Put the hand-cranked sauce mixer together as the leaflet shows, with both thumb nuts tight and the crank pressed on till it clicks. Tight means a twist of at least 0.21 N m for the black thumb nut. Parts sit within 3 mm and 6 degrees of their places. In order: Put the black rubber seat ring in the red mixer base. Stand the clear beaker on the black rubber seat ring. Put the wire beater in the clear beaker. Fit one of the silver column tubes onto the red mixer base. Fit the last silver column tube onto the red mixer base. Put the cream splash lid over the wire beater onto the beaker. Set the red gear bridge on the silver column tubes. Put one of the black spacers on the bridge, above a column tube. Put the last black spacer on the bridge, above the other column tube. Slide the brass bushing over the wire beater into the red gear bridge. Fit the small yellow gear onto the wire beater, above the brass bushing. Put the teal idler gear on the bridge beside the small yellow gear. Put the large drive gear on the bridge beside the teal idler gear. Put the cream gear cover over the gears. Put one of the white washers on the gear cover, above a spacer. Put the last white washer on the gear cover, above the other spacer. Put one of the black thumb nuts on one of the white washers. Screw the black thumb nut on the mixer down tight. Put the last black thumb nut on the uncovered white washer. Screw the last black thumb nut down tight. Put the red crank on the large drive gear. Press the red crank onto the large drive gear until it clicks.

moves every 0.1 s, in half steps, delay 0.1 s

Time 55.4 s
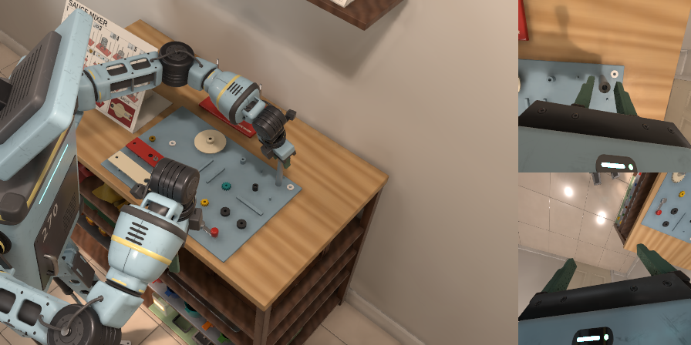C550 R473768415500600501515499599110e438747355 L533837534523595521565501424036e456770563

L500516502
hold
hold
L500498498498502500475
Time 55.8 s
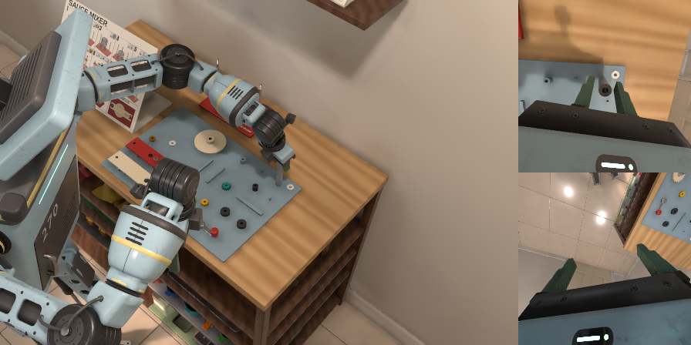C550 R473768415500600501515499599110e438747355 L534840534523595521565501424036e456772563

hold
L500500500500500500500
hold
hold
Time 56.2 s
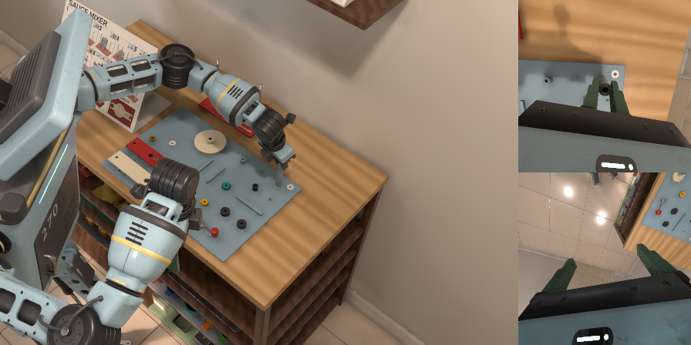C550 R473768415500600501515499599110e438747355 L533840534523595520564500423019e456772563

hold
L500462500e501478504
L501424504e497460510
L499404522e490456517
L497410541500502502500
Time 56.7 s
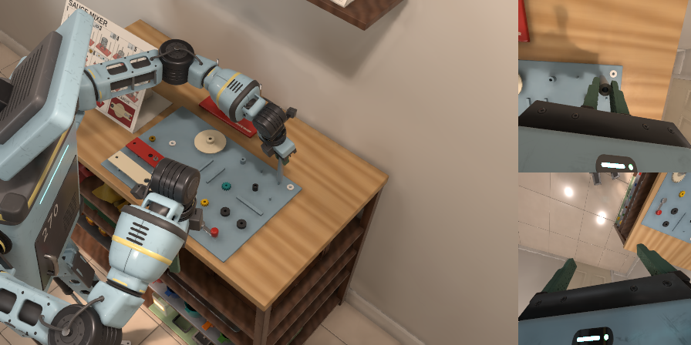C550 R473768415499600501515499599110e438747355 L534831535524595520564500423019e456768564

L500414559500504500500
L499424571
L498428577500502500500
L499430581500504500500
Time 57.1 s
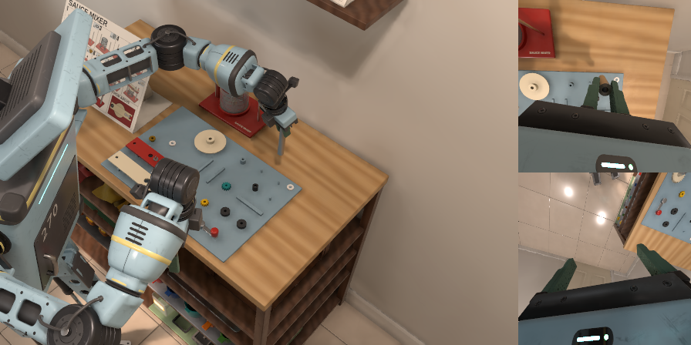C550 R473768415499600501515499599110e438747355 L533811549524595519563500422019e450759572

L499434583
L499436583500502500500
L499440585500504500500e484476514
L499444585e487474510
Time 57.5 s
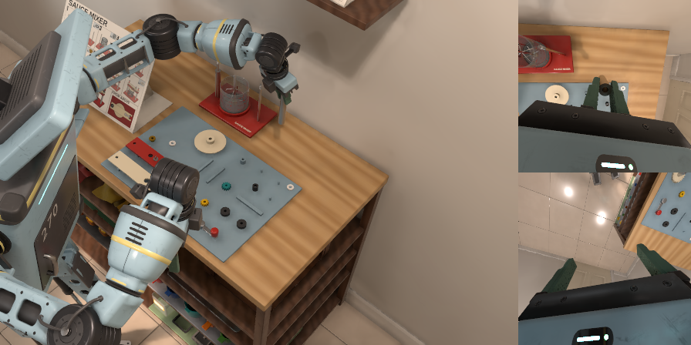C550 R473768415500600501515499599110e438747355 L533798565524595519561500421019e447756575

L500460577502502500500
L500478559502502500500
L500494532
hold
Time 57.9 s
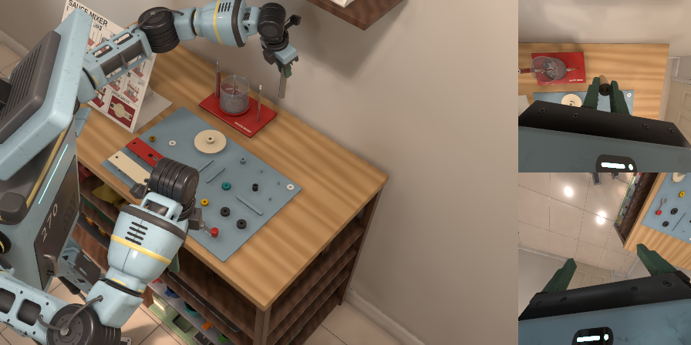C550 R473768415500600501515499599110e438747355 L533789581524595518559500420019e445753577

hold
hold
B499500500
B492505500
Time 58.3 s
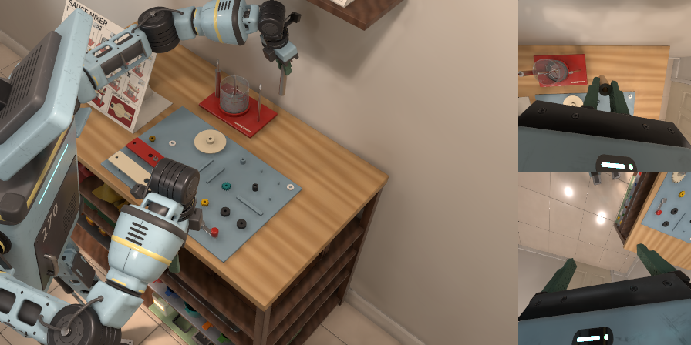C550 R473768415500600501515499599110e438747355 L533789582524595519559501420019e444753577

B480513500
B468521500
B461525500
B462525500
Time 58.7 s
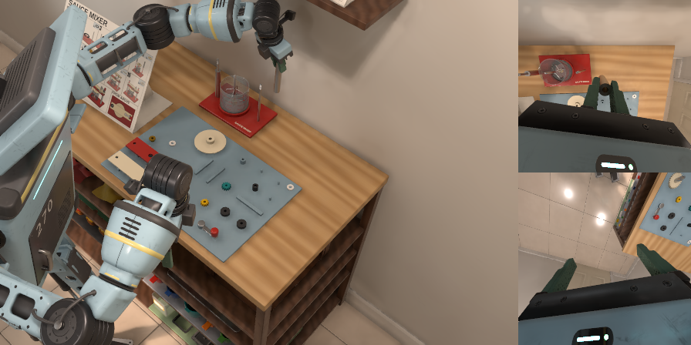C550 R467769420499600501515499599110e431747361 L527789587524595519559501420019e438753583

B469520500
B482512500
hold
hold
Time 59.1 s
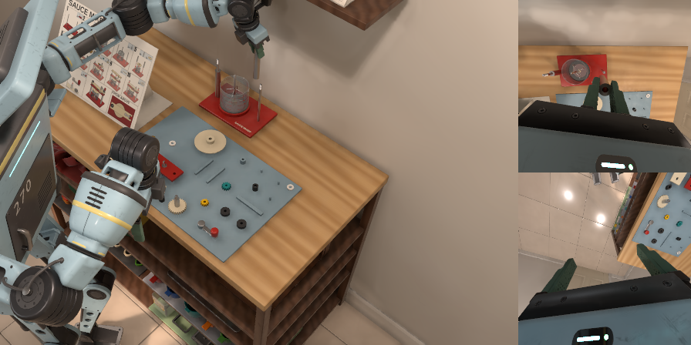C550 R453768433500600500515500599110e419747372 L513789600525595518559500420019e425753594

hold
hold
L495496505
hold
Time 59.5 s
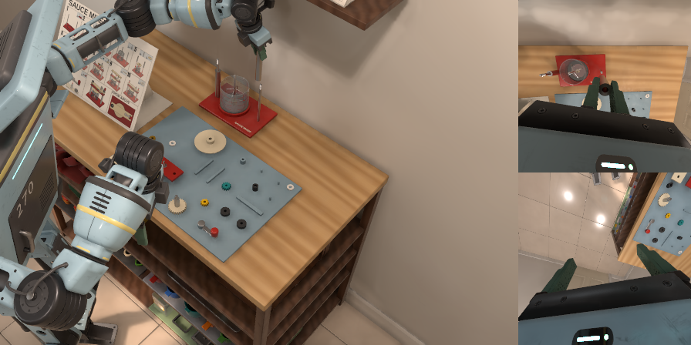C550 R455768431499600501515499599110e419746372 L515789598524595519559501420019e426752593

hold
hold
hold
hold
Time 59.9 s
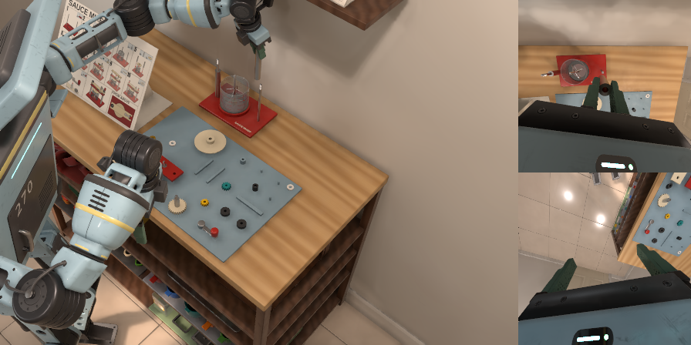C550 R455768432499600501515499599110e419747372 L515789599524595519559501420019e426753593

L498506500
L498514500
L500520500
L500518498
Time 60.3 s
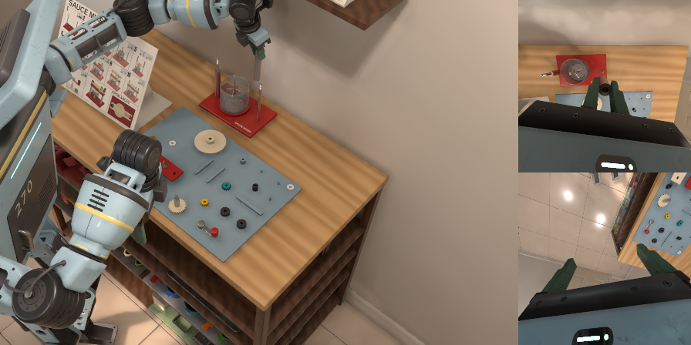C550 R454768432500600501515499599110e419747372 L514790599524595519559501420019e425753594

L498512498
L498506500
hold
hold
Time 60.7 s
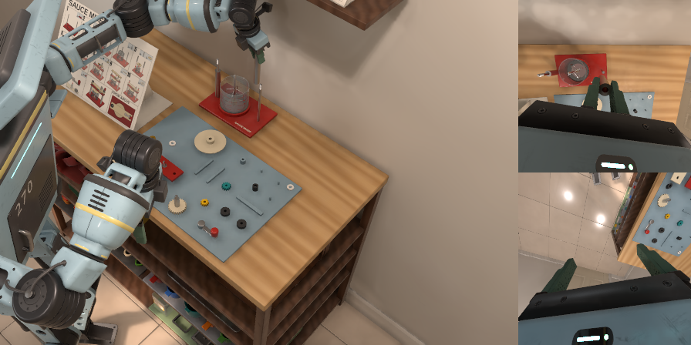C550 R454768432500600501515499599110e419747372 L514793599524595519559501420019e425755595

hold
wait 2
L513502508
L522506515498500498500
L518512512
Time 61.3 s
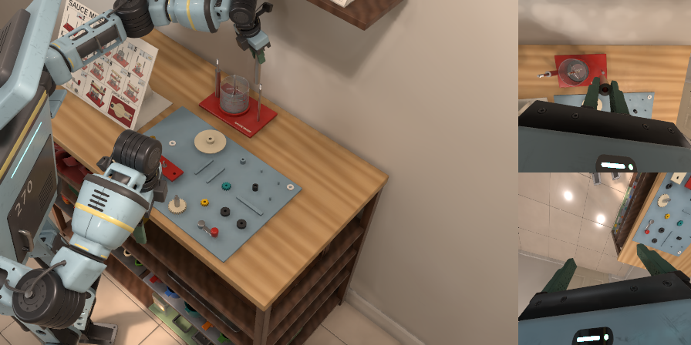C550 R454768432500600501515499599110e419747372 L515794599524595519559501419019e426755594

L509512505
L502508502
L500506500
L500508500
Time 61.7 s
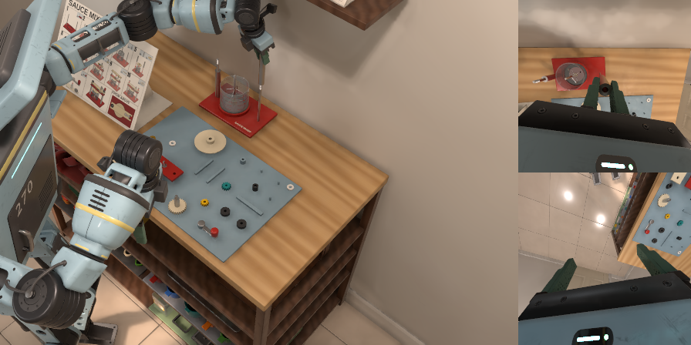C550 R454768432500600501515499599110e419747372 L518796601525595518559499420019e428755592

L500510500
hold
L500502500
hold
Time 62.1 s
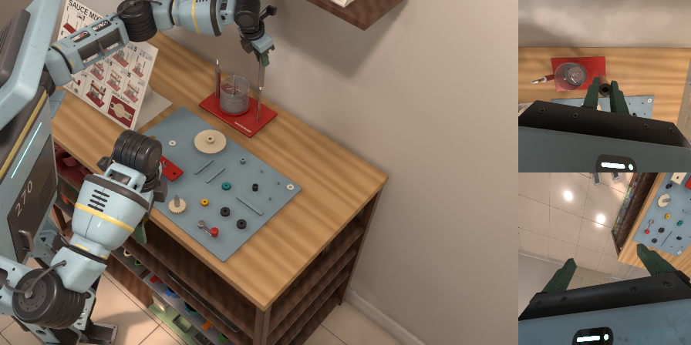C550 R454768432500600501515499599110e419747372 L518798601525595518559500420019e427756592

hold
L500512500
L500524500
L500524500
L500516500
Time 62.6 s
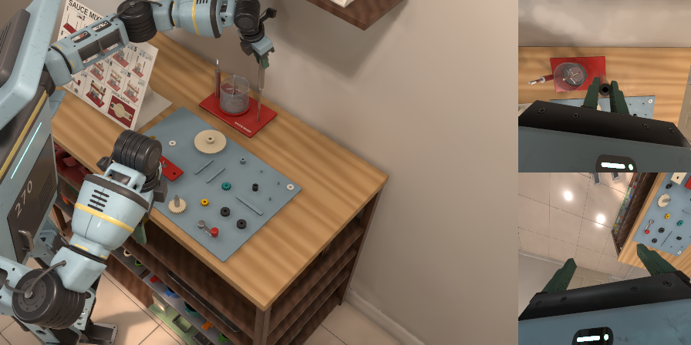C550 R454768432500600501515499599110e419747372 L518801601525595518559500419019e427757593

L500508500
hold
hold
hold
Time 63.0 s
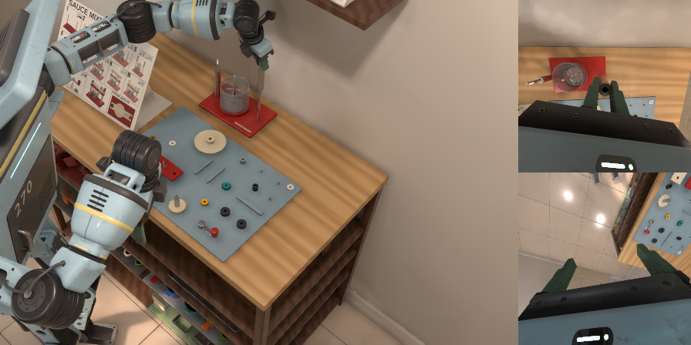C550 R454768432500600501515499599110e419747372 L517802601525595518559499420019e427758593

L498504502
L498502502
L500502498
L501502494
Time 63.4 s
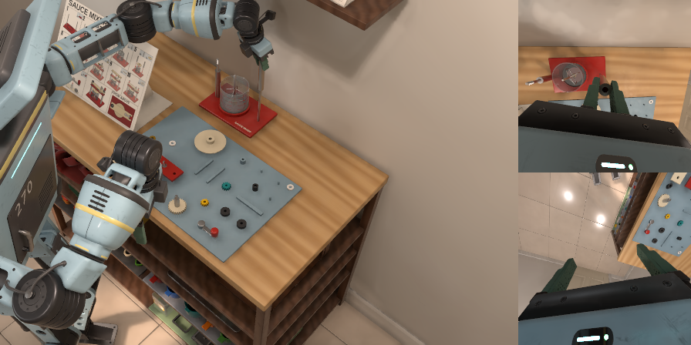C550 R454768432499600501515499599110e419747372 L517802601525595518559499420019e427758593

L504500499
L503502506
L498500502
L495502497
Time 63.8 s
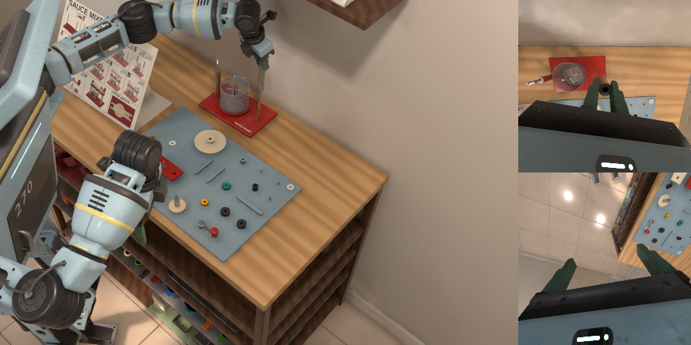C550 R454768432500600501515499599110e419747372 L518802601524595517559499419019e428758592

L498504498
L502506500
hold
L502500500
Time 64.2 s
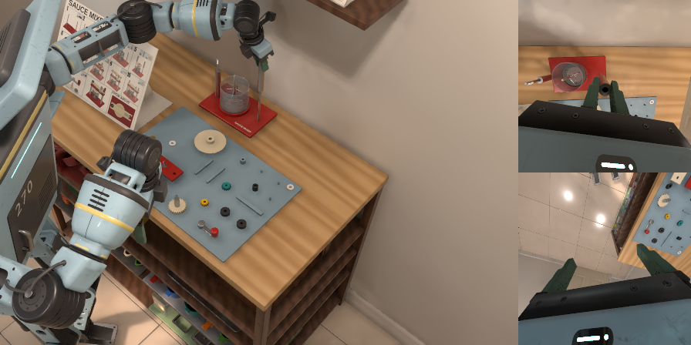C550 R454768432500600501515499599110e419747372 L517803601525595518559499420019e427759593

hold
hold
L500534500
L500566500
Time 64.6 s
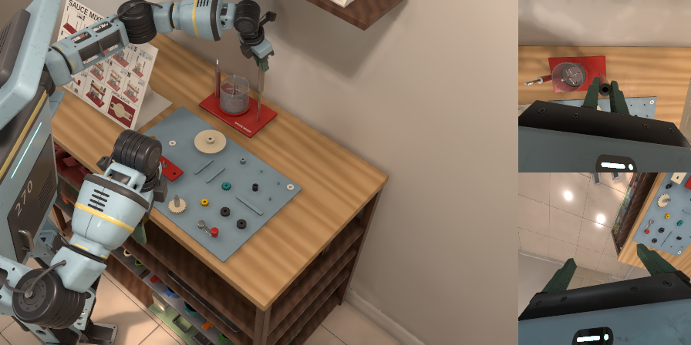C550 R454768432500600501515499599110e419746372 L517805601525595518559499420019e427760593

L500580500
L500578500e500524502
L500578500e502522498
L500576500e503526495
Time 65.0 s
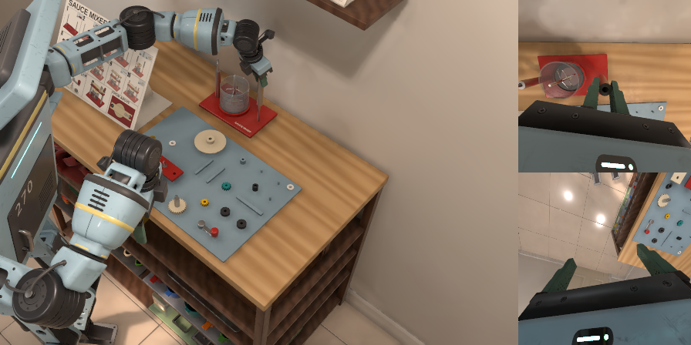C550 R454768432500600501515499599110e419746372 L517821601525595518559500419019e427765594

L500578500e505532495
L500574500e507530493
L500548500
L500518500
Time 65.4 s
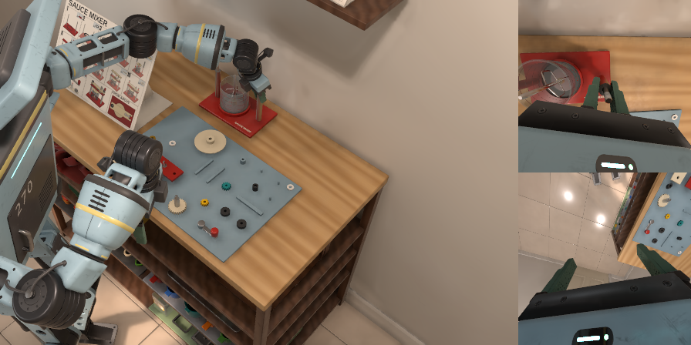C550 R455768432500600501515499599110e419746372 L517838601525595518559500419019e428772592

hold
hold
hold
L500500500500500500517
hold
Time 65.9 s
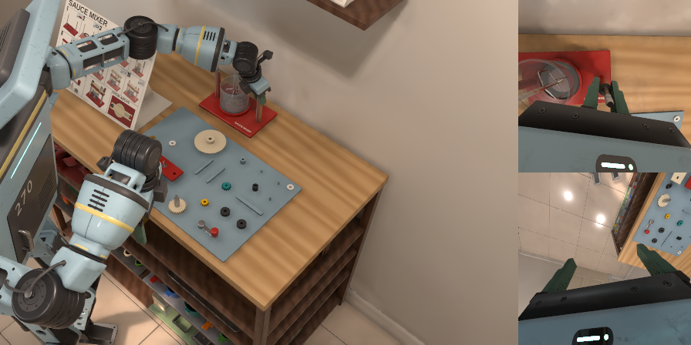C550 R454768432500600501515499599110e419746372 L517838601525595518559499419019e428772592

hold
hold
hold
hold
L500480502
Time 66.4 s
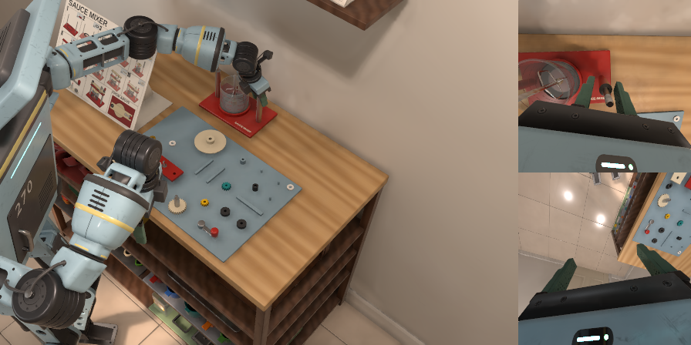C550 R454768432500600501515499599110e419746372 L517838601525595518559499419036e428772592

L500456502
L500434500
L500424498
L500420498
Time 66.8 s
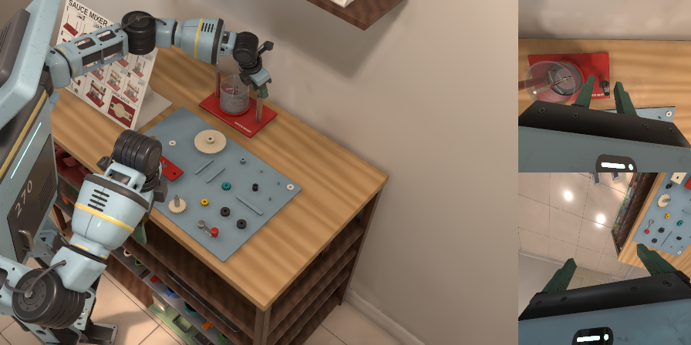C550 R454768432500600501515499599110e419746372 L517827601525595518559499419036e427769593

L495424497500498500508
L473450481502488500500
L447482463504476497500
L433518455504470497500e459498538
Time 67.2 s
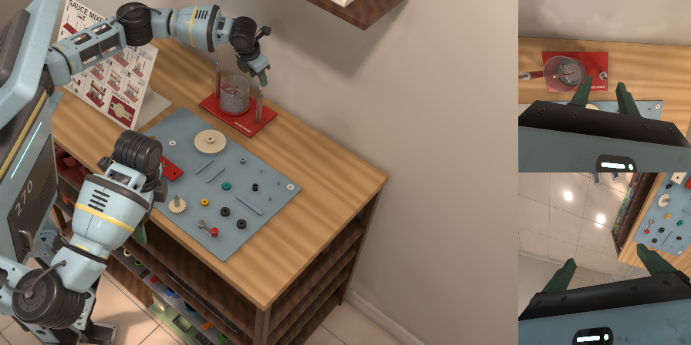C550 R454768432499600501515499599110e419746372 L514814598525595520564500423044e424763596

L429546453504470497500e464506531
L431562451504474497500e471514524
L433564451504476497500
L433566453504474499500
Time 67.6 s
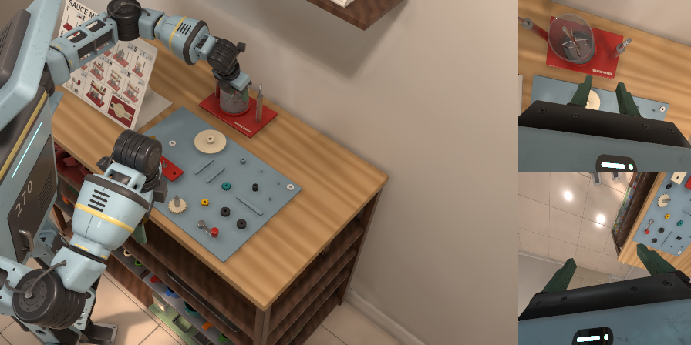C550 R454768432500600501515499599110e419747372 L498824588523593529579500439044e416764603

L433566455504474499500
L436570456504476497500
L440570460504476497500
L451562466504478499500
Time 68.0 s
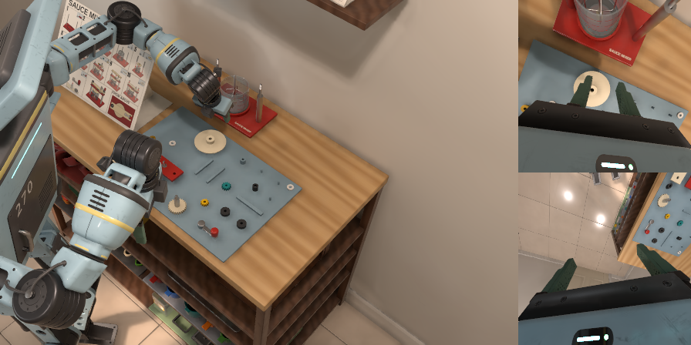C550 R454768432500600501515499599110e419747372 L482840577518591537590500457044e415770604

L464552475504482499500
L477536483502490500500
L489522491500496502500
hold
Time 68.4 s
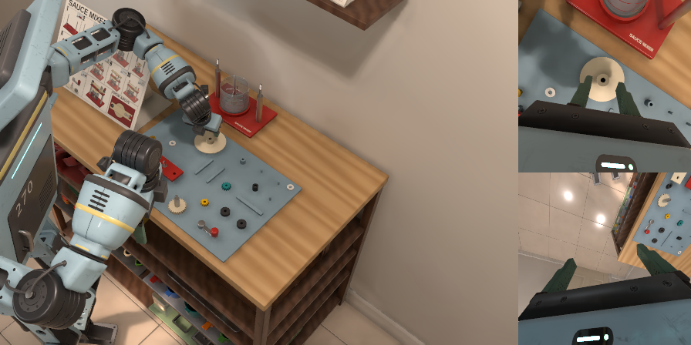C550 R454768432500600501515499599110e419747372 L477849573515591540594500465044e417774602

L500502500500498500500
L500500500
hold
hold
L503520510
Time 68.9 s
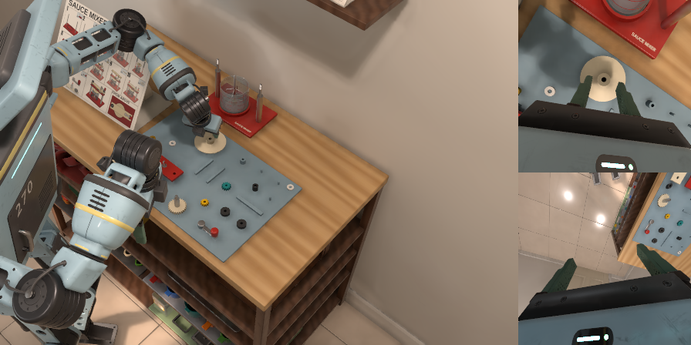C550 R454768432500600501515499599110e419747372 L477849573514591540594500466044e417774602

L506540517
L504542512
L503530504
L500520500e505500495
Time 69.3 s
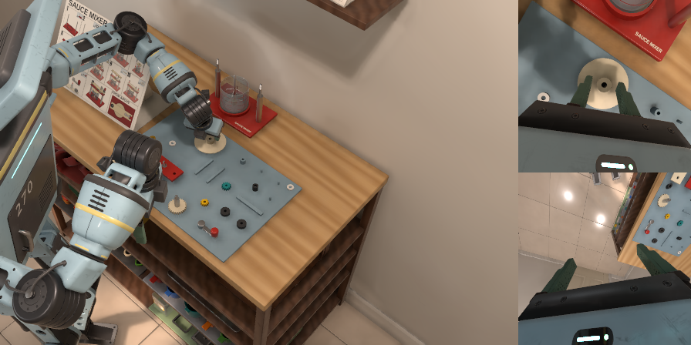C550 R454768432499600501515499599110e419747372 L477855575514591540594501466044e417776602

L500512498
hold
hold
hold
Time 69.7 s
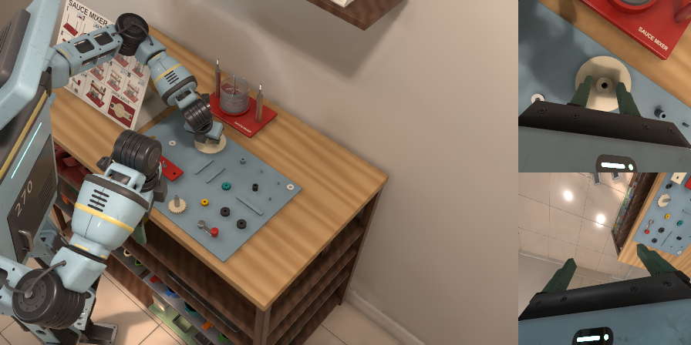C550 R454768432500600501515499599110e419747372 L477858575514591540594500466044e418776601

L500500502500500500474
hold
L500500500
hold
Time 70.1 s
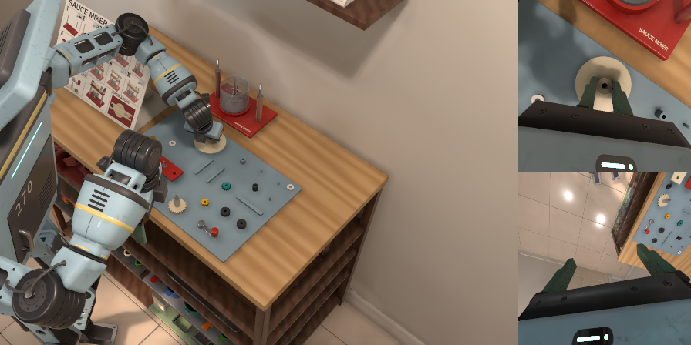C550 R454768432500600501515499599110e419747372 L478858575514591540594500466026e418776601

hold
hold
hold
L500500500500500500490
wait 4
L500480500
L500458502
L508438515500496500500
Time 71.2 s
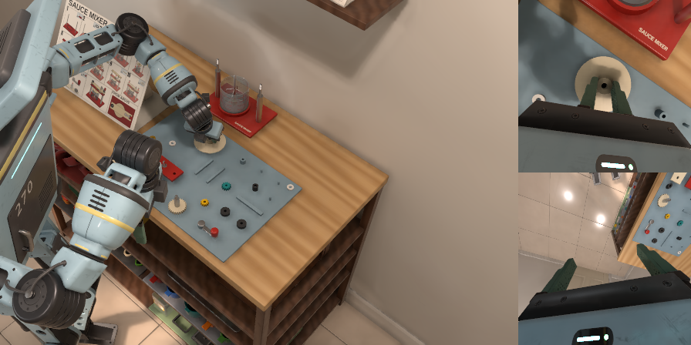C550 R454768432499600501515499599110e419747372 L478857575514591540594500466025e418776601

L516426530500492500500
L523422539500492500500
L526426545500492500500
L529428547500490500500
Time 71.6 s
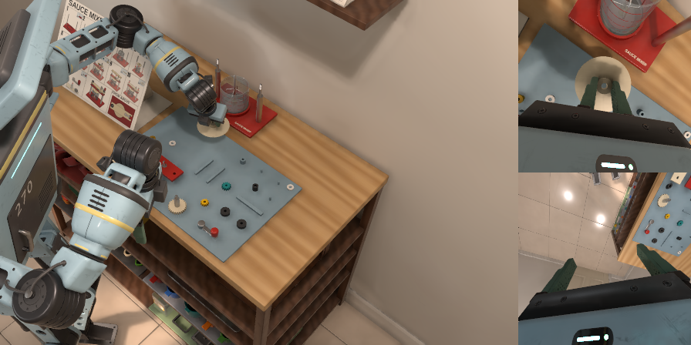C550 R454768432500600501515499599110e419747372 L481842581513591540595500470025e415771604

L529428551500490502500
L529432553500490500500
L532440554500488500500e505478495
L529450551502490500500e511480492
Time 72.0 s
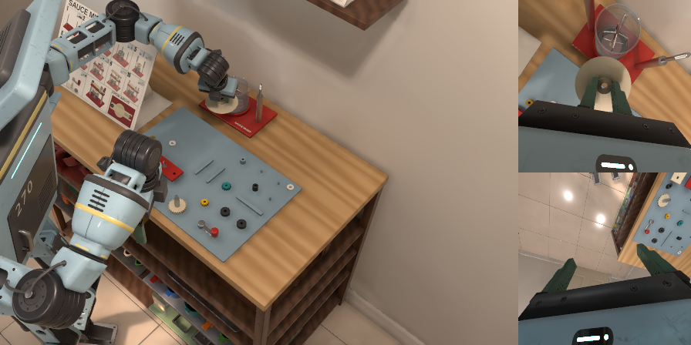C550 R454768432500600501515499599110e419747372 L487826592509591541597501477025e414767605

L523462539502492500500
L516484526502494500500
L510494515500496498500
L505500507
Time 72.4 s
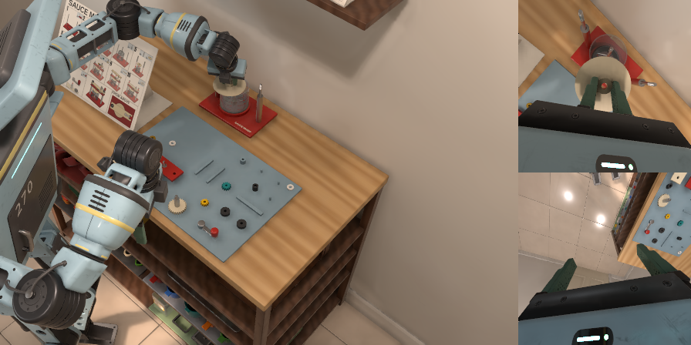C550 R454768432499600501515499599110e419747372 L492818600506591542599501484025e416764603

hold
hold
hold
hold
L504504530
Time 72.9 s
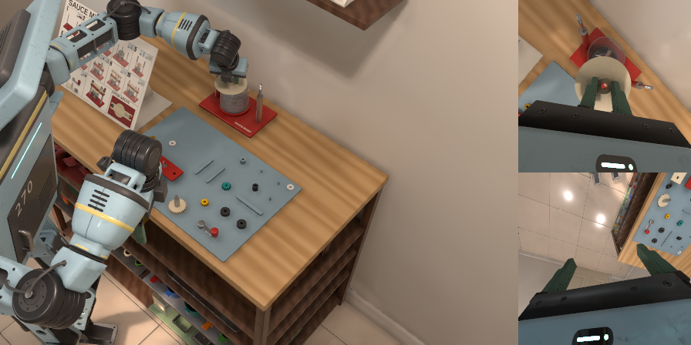C550 R454768432500600501515499599110e419747372 L493818601506591542599500484025e416764603

L508508561
L510508575
L511508569502500500500
L508510543
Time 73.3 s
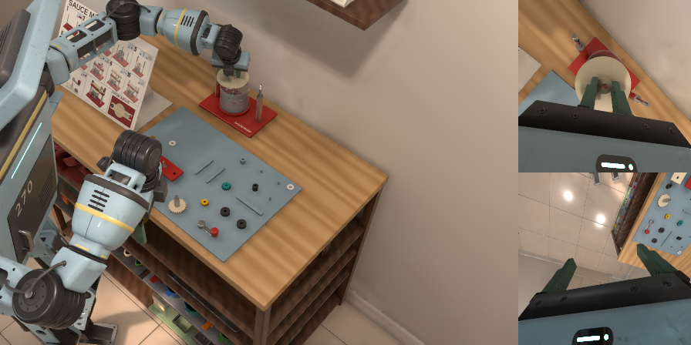C550 R454768432500600501515499599110e419747372 L495819612506591541599501484025e415765604

L502510518
L501508504
L500508500
L500510500
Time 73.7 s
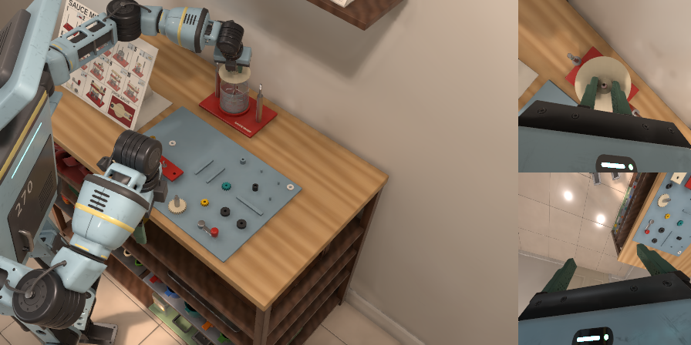C550 R454768432500600501515499599110e419747372 L496822618506590542599501484025e416766604

L500510500
hold
hold
hold
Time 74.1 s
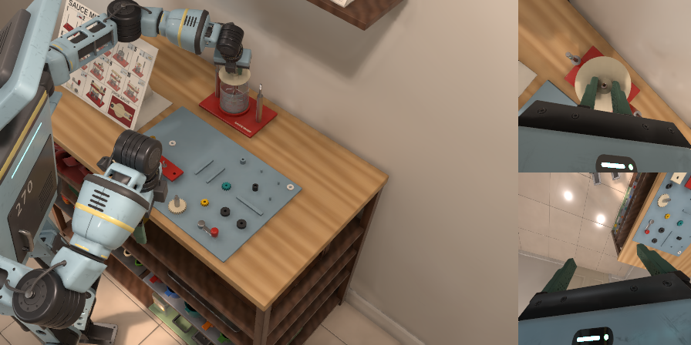C550 R454768432500600501515499599110e419747372 L496823618506590542599501484025e416766604

L500520500
L500538500
L500546500
L502542500
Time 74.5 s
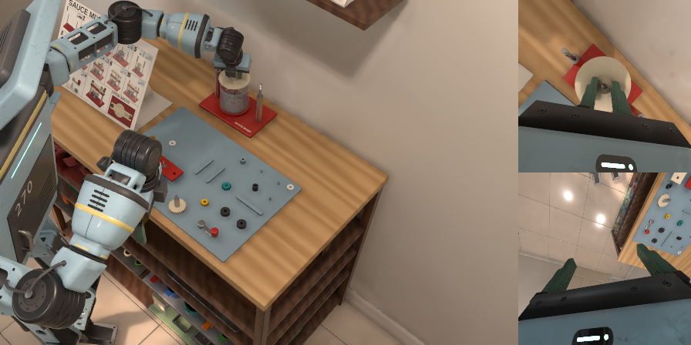C550 R454768432499600501515499599110e419747372 L496829618506590542599501484025e416767603

L500532500e505504495
L498520500
L500510500
hold
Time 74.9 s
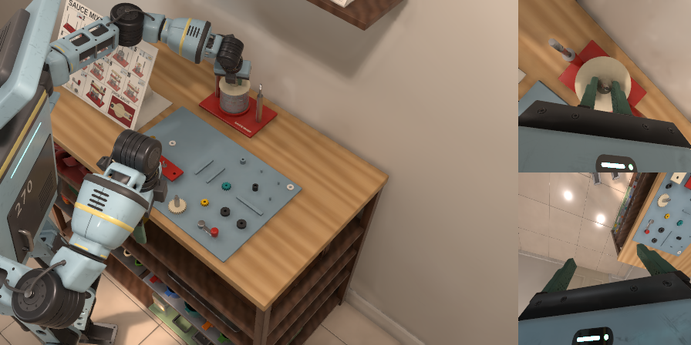C550 R454768432500600501515499599110e419746372 L496835618506590542599501484025e417769602

L500502500
hold
L500502500500500500519
hold
hold
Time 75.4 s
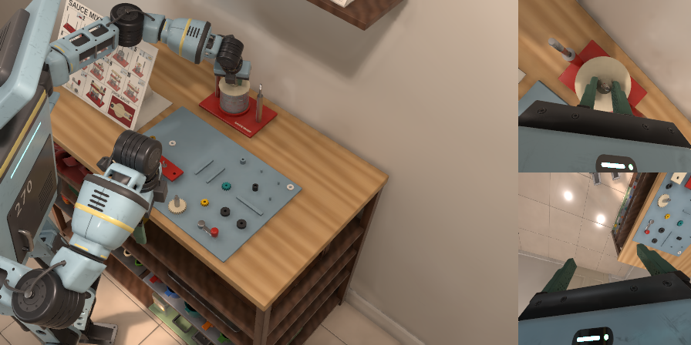C550 R454768432499600501515499599110e419747372 L495835618506590542599501484034e417769602

hold
hold
hold
L500480500
L500458500
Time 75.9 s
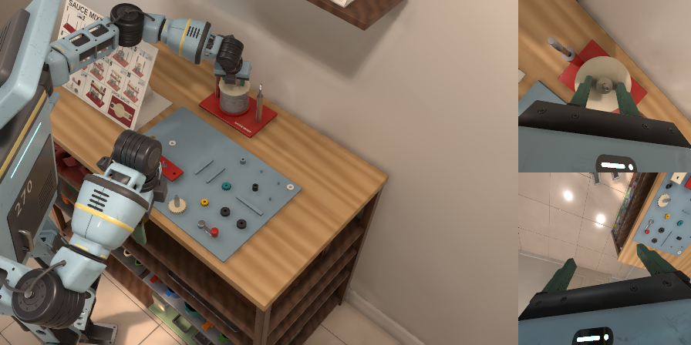C550 R454768432499600501515499599110e419746372 L496834618506590542599501484044e417769603

L500438500
L495430497498498500524
L479436479494488501500
L462452457490476501500
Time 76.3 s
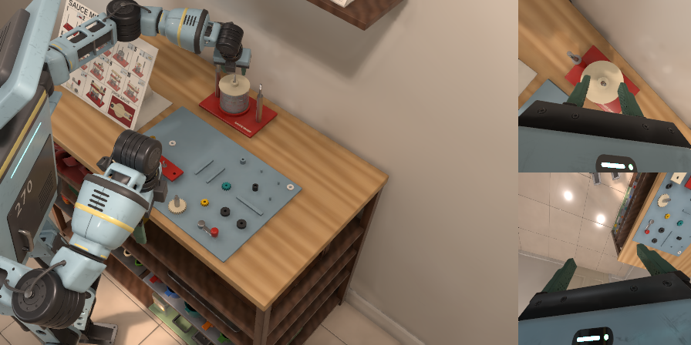C550 R454768432500600501515499599110e419746372 L495821617506591541599500486058e415766604

L446480441488470502500
L436504432486468502500
L432522427486466502500
L431530425486468500500e472502518
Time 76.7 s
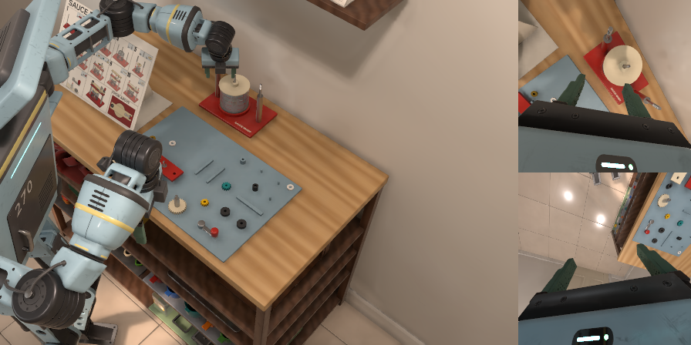C550 R454768432499600501515499599110e419746372 L483818604497594533600500509068e411764607

L429536425486470500500
L429536425486470498500
L431532425486470498500
L431534425488470498500
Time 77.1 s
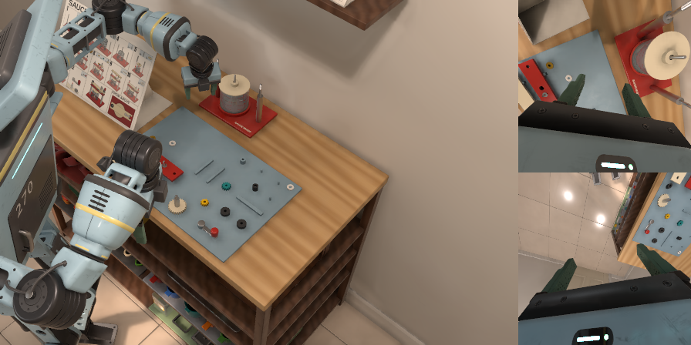C550 R454768432500600501515499599110e419747372 L467825588493597523595500531068e404766611

L431534425487470496500
L431534425487470496500
L431534425487468496500
L432536427487468494500
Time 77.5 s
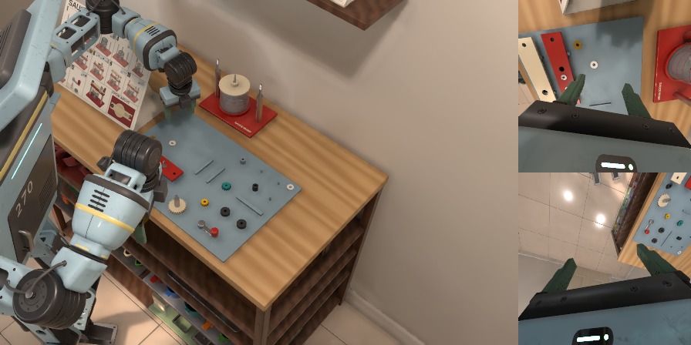C550 R454768432499600501515499599110e419747372 L452832572492599513586500551068e398767613

L434538428487470494500
L436542430489470493500
L448540444491472493500
L464534458491478493500
